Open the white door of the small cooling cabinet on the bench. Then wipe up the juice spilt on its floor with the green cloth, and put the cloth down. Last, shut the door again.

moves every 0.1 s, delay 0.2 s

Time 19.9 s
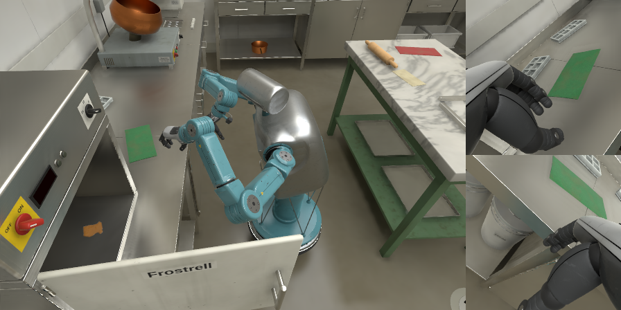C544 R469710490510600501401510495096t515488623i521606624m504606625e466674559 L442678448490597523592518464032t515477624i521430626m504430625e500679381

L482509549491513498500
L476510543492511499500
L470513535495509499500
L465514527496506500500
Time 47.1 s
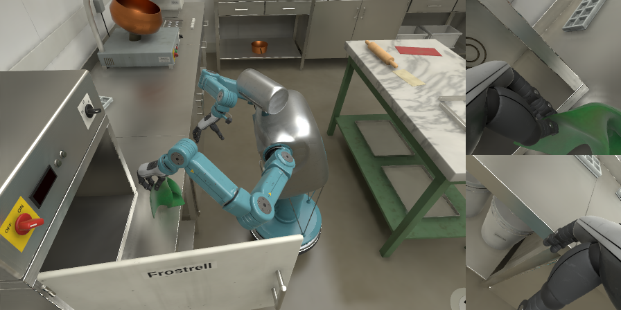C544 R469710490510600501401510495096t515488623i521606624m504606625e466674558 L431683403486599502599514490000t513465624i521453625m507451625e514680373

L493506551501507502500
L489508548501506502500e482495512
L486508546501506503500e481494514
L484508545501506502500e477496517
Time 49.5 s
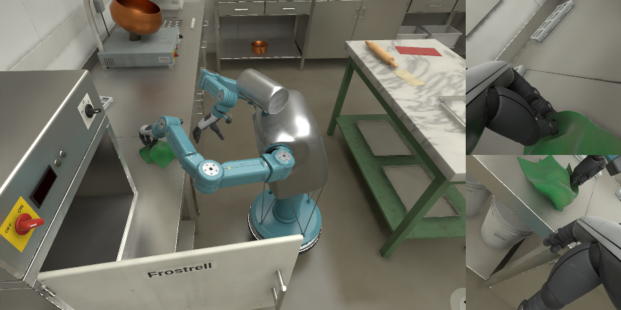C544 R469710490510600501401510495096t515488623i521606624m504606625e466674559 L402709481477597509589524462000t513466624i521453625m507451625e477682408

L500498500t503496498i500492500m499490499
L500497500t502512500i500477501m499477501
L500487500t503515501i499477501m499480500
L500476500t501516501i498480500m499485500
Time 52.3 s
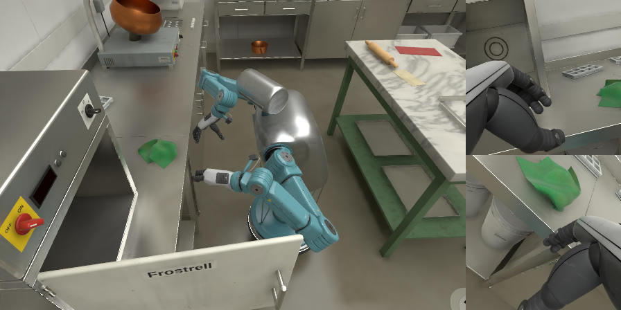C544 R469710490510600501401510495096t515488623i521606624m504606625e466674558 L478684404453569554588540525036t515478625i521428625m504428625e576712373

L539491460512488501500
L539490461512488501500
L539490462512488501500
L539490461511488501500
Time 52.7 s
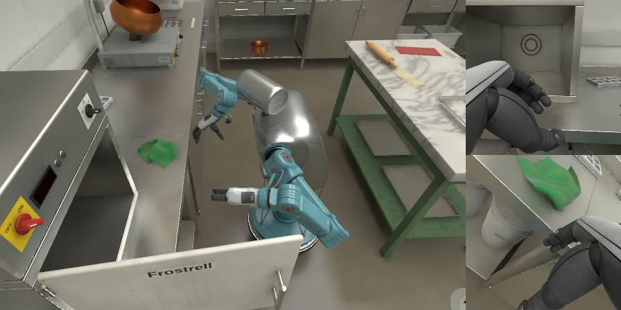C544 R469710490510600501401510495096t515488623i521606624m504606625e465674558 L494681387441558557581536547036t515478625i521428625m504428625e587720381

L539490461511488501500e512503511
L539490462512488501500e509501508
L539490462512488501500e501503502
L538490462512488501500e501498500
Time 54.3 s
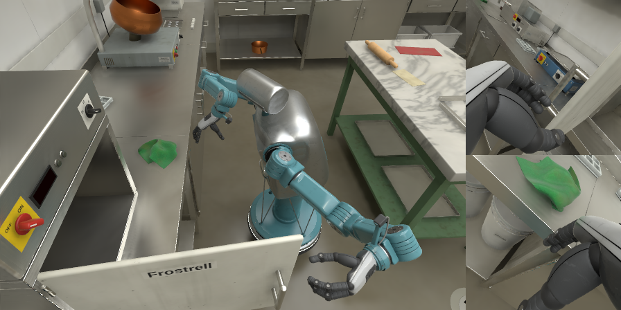C544 R469710490510600501401510495096t515488623i521606624m504606625e466674559 L547666313405525519520500598036t515478625i521428625m504428625e591704381

L461500481500508500500
L462500490500508500500
L467499498499505500500
L472499503
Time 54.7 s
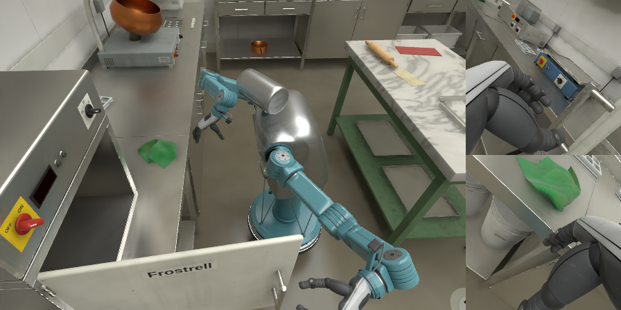C544 R469710490510600501401510495096t515488623i521606624m504606625e466674559 L535666305407525527528500596036t515478625i521428625m504428625e579696373

L479500505500500500500
L485500505
L491500503
hold
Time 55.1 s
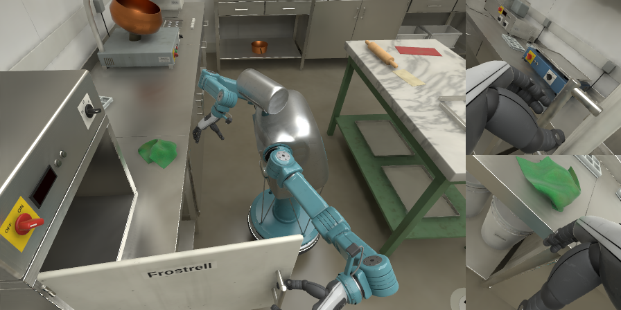C544 R469710490510600501401510495096t515488623i521606624m504606625e466674559 L523666306408526530531500595036t515478625i521428625m504428625e577699372

hold
hold
Lt500495500i500505500m500505500
hold
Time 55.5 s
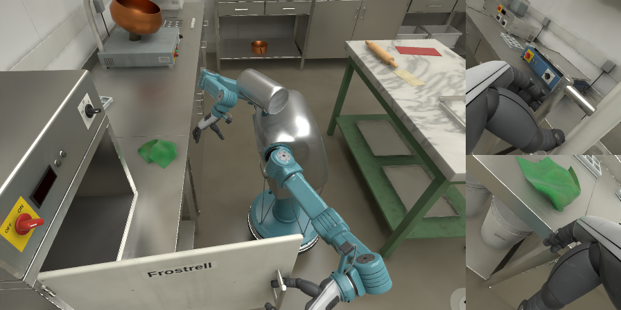C544 R469710490510600501401510495096t515488623i521606624m504606625e466674559 L523666306408526530531500595035t515478624i521428625m504428625e577700372

Lt500495500i500505500m500505500
Lt500495500i500505500m500505500
Lt500496500i500505500m500505500
Lt500496500i500505500m500505500
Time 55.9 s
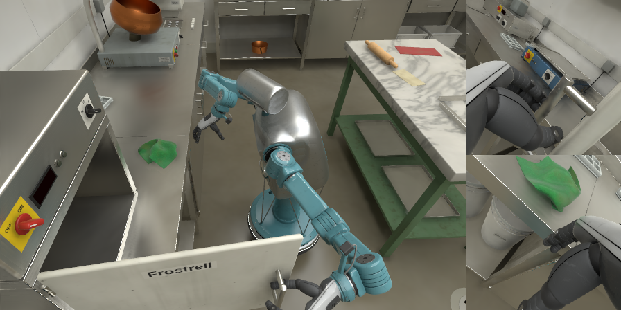C544 R469710490510600501401510495096t515488623i521606624m504606625e466674559 L523666306408526530531500595024t515473625i521433625m504434625e577700372

Lt500496500i500505500m500505500
Lt500495500i500505500m500505500
Lt500495500i500505500m500505500
Lt500495500i500505500m500505500
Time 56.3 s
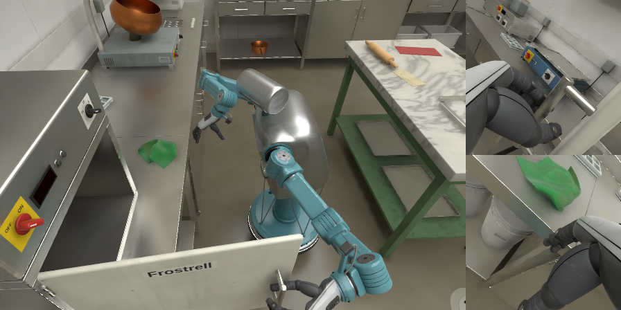C544 R469710490510600501401510495096t515488623i521606624m504606625e466674559 L523666306408526530531500595014t516468625i521439625m504439625e577700372

Lt500495500i500505500m500505500
Lt499495500i500506500m500505500
Lt499495500i500506500m500505500
Li500503500m500501500
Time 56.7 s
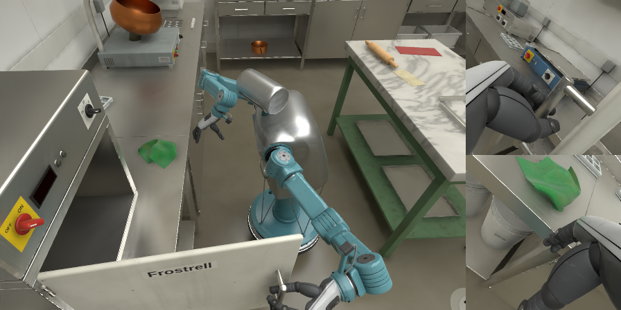C544 R469710490510600501401510495096t515488623i521606624m504606625e466674559 L523666306408526530531500595001t515462625i521446626m504446625e577700372

L499500504500501500500t501489496i500508497m500504498
L498500512500503500500t503476490i498518492m500507496
L497500521500505500500t505464481i498524487m501511494
L495500529500507500500t505465481i497523487
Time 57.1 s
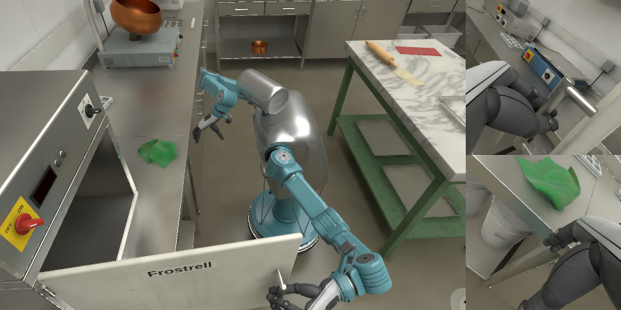C544 R469710490510600501401510495096t515488623i521606624m504606625e466674559 L522666307408526531532500595000t515460625i521448626m504450624e578701372

L493500536500509500500t505465481i496523487m501508496
L490500543500511500500t505468483
L489500546500512500500
L488500548500513500500t504470484
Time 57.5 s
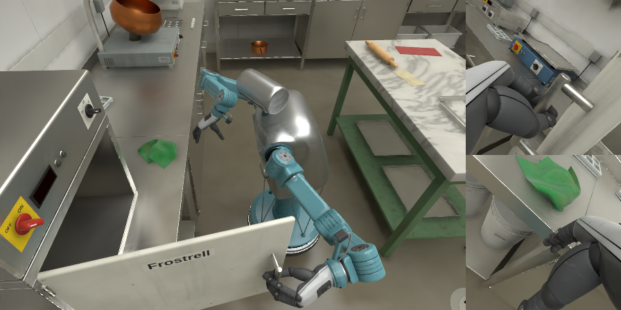C544 R469710490510600501401510495096t515488623i521606624m504606625e466674558 L519666321412526541542500591000t515455623i522449625m506453623e582707375

L485500547500514500500
L483500547500514500500i496525487
L481499546500513500500
L479499545500513500500
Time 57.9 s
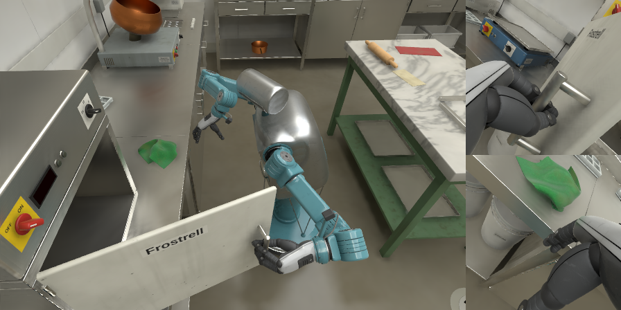C544 R469710490510600501401510495096t515488623i521606624m504606625e466674558 L513666342421526556558500581000t516455623i522449625m507453623e583712377

L476499544500511500500
L474499543500508501500
L472500542500506501500
L469500540500504500500
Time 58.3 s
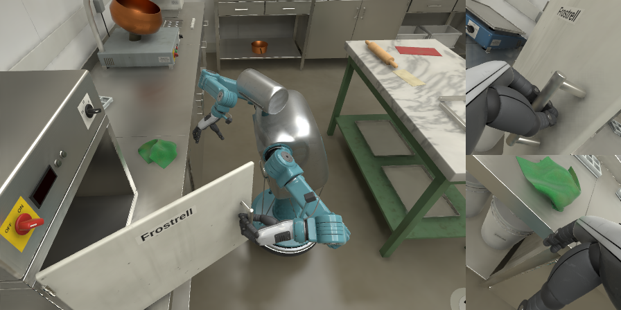C544 R469710490510600501401510495096t515488623i521606624m504606625e466674558 L504666362432526568571500571000t516455623i522449626m507453623e583714377

L467499538500504500500i496525486
L465499537500504500500
L463499535499503500500
L461499534498502499500e481486488
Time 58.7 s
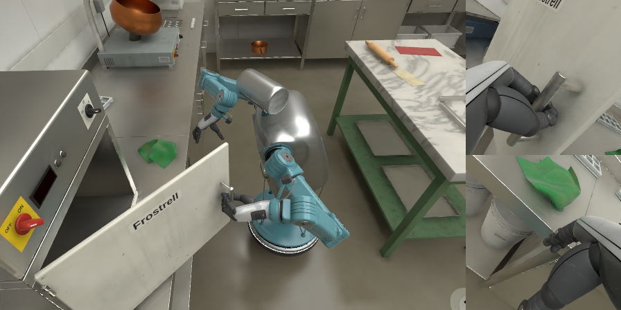C544 R469710490510600501401510495096t515488623i521606624m504606625e466674558 L490666378437526573576500565000t516455623i522450626m506454623e580712375

L459499531498500498500e474483486
L458499529497497497500
L457499526495493497500t504469482i496523488
L455499524495489496500
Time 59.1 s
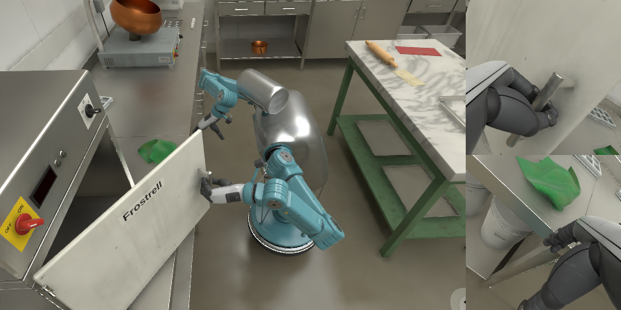C544 R469710490510600501401510495096t515488623i521606624m504606625e466673559 L473666392439530573577499564000t516455623i522450625m506454623e570704369

L454499522495486496500
L454498519496485496500
L453498517496485496500
L451498515496486495500
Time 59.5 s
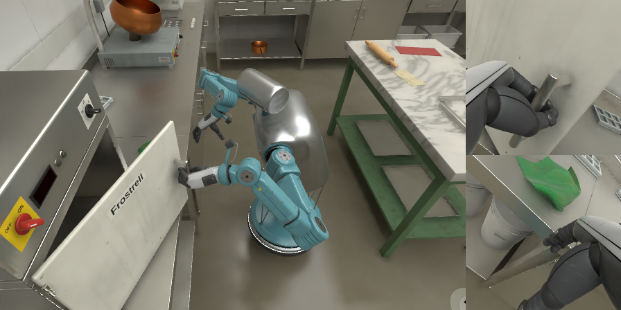C544 R469710490510600501401510495096t515488623i521606624m504606625e466673559 L453666402430539560565500576000t516455623i522450626m506454623e548695364

L453498512497486495500
L457499509497487495500e442485518
L463499506497489496500
L470499504498491497500
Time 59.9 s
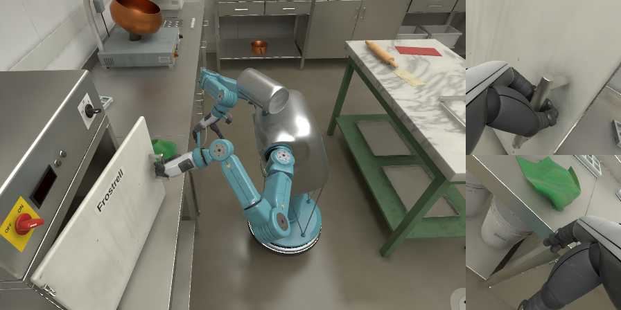C544 R469710490510600501401510495096t515488623i521606624m504606625e466674558 L431665407423548541547500588000t516455623i522450626m506454623e519689369

L476500503499493498500
L480500502499495498500
L483500501499496498500
L487500501499496499500
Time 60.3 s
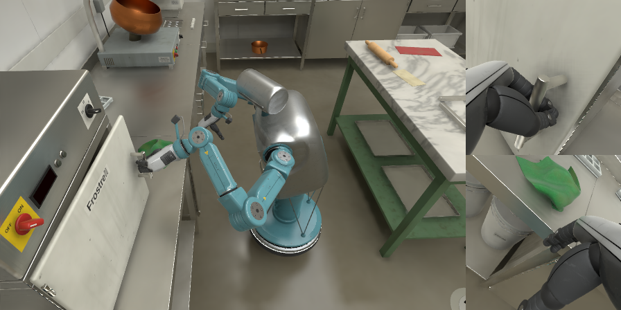C544 R469710490510600501401510495096t515488623i521606624m504606625e466674558 L420665408421552533538500592000t516455623i522450626m506454623e507686375

L493499501499497499500
L498499501
hold
L500500500t503475487i497519490m498505497
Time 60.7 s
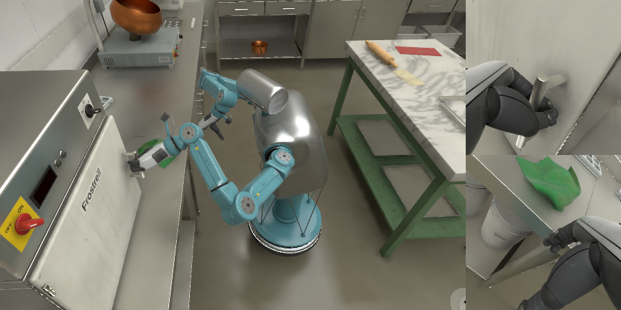C544 R469710490510600501401510495096t515488623i521606624m504606625e466674558 L415665408421554529534500594000t516455623i522450626m506454623e503684377

Lt501483492i498513494m498502499
Lt501488494i499510496m498500500
Lt501497497i500502499m499494502
L501500499t499515500i499488501m498482503
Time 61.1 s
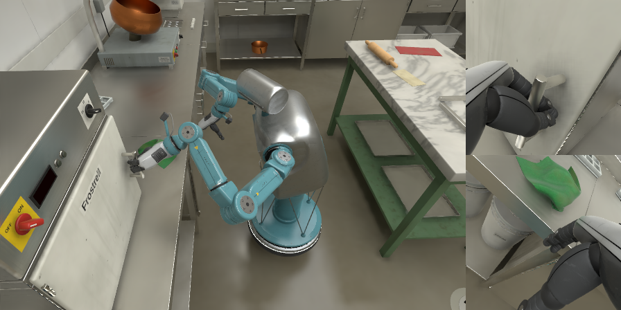C544 R469710490510600501401510495096t515488623i521606624m504606625e466674558 L415665408421554529534500594000t515454623i523450625m504453623e503684377

Lt499528501i500476502m497472504
L501500499t499527501i500477501m500481501
L501500499t500518501i500478501m501487500
Li500479499
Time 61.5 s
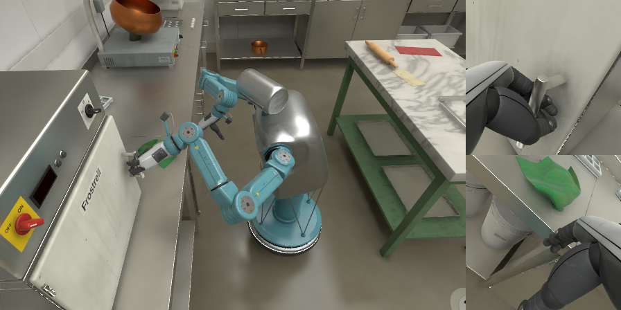C544 R470710490510600501401510495096t515488623i521606624m504606625e466674558 L416665408421554529534500594020t514471623i523441625m502432627e503684377

L499501499i499481499m501497499
L500501498t501500500i498483499
L507501495i498486500
L517502492
